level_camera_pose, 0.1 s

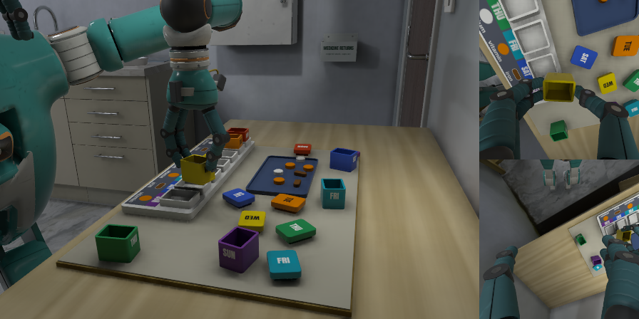R -320 3 468, 0 100 0, 68 0 73, 126, tips 0 -75 146, 12 74 147, -12 74 147. L -76 217 626, 1 100 -1, 81 -1 -59, 41, tips 0 29 145, 12 -29 146, -12 -29 147. Base. Camera 310, -1 33 94, 100 3 0
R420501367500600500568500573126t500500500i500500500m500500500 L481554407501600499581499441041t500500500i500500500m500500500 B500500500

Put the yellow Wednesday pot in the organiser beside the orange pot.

L483554420500600499586500449027t500483494i500514496m500514496
